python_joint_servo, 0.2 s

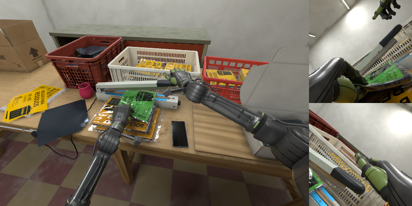R joints 76 19 -77 79 15 -43 64, 695 16 977, 56 20 -80, 75 28 60, 0, tips 64 96 80, 23 80 105, 5 84 111, -13 79 106, -31 68 91. L joints 4 13 -8 112 -16 -28 28, 570 218 874, 78 1 -62, -62 -1 -78, 0, tips 14 -39 124, 24 -48 125, 6 -50 125, -10 -43 56, -22 -42 51. Torso joints 368. Base. Head 10 40. Camera 107 15 1346, 75 13 -64, 17 -98 0
right.servo_j([1.319, 0.331, -1.353, 1.376, 0.266, -0.747, 1.109])
right.gripper.move(0.000)
right.move_thumb(0.064, 0.096, 0.080)
right.move_index(0.023, 0.080, 0.105)
right.move_middle(0.005, 0.084, 0.111)
right.move_ring(-0.013, 0.079, 0.106)
right.move_little(-0.031, 0.068, 0.091)
left.servo_j([0.066, 0.225, -0.141, 1.955, -0.287, -0.495, 0.487])
left.gripper.move(0.000)
left.move_thumb(0.014, -0.039, 0.124)
left.move_index(0.024, -0.048, 0.125)
left.move_middle(0.006, -0.050, 0.125)
left.move_ring(-0.010, -0.043, 0.056)
left.move_little(-0.022, -0.042, 0.051)
torso.move(0.368)
base.move(0.000, 0.000, 0.000)
head.move(0.173, 0.698)

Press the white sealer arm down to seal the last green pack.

right.servo_j([1.318, 0.211, -1.357, 1.182, 0.262, -0.679, 1.090])
right.move_thumb(0.064, 0.096, 0.079)
left.servo_j([-0.031, 0.228, -0.125, 2.055, -0.296, -0.502, 0.484])
left.move_thumb(0.016, -0.052, 0.120)
left.move_index(0.022, -0.042, 0.123)
left.move_middle(0.005, -0.045, 0.122)
left.move_ring(-0.010, -0.044, 0.056)
left.move_little(-0.021, -0.042, 0.052)
